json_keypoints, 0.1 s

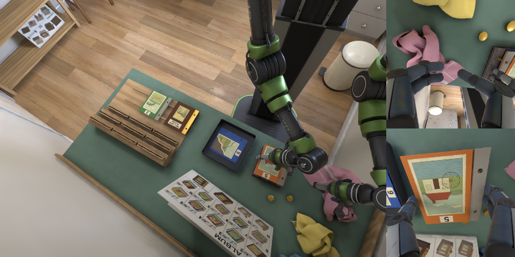R 425 62 62, 0 1 -100, 7 100 1, 124, tips 0 -73 145, 12 69 147, -12 68 147. L 480 262 115, 0 -1 -100, -9 -100 1, 23, tips 0 21 130, 12 -19 130, -12 -19 130. Base. Camera 677 -95 1011, -29 -23 -93, -36 92 -12
{"right": {"points": [424.9, 61.1, 182.2, 419.4, -9.5, 61.4, 430.0, 134.2, 62.9], "thumb": [0.0, -72.7, 145.1], "index": [11.5, 68.8, 146.8], "middle": [-11.5, 68.4, 146.8]}, "left": {"points": [480.6, 262.9, 235.2, 478.2, 240.9, 115.3, 481.9, 283.5, 115.1], "thumb": [0.0, 20.5, 129.8], "index": [11.5, -19.4, 130.4], "middle": [-11.5, -19.2, 130.1]}, "base": [0.0, 0.0, 0.000]}

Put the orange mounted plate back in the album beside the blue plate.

{"right": {"points": [424.2, 63.8, 175.5, 419.2, 0.7, 54.7, 428.7, 129.9, 56.3], "thumb": [0.0, -63.4, 148.0], "index": [11.5, 62.5, 148.6], "middle": [-11.5, 58.7, 149.3]}, "left": {"points": [480.5, 262.8, 235.2, 478.1, 240.9, 115.4, 481.8, 283.2, 115.1], "thumb": [0.0, 20.3, 129.7], "index": [11.5, -18.9, 130.7], "middle": [-11.5, -19.3, 130.0]}, "base": [-0.1, -0.1, 0.000]}
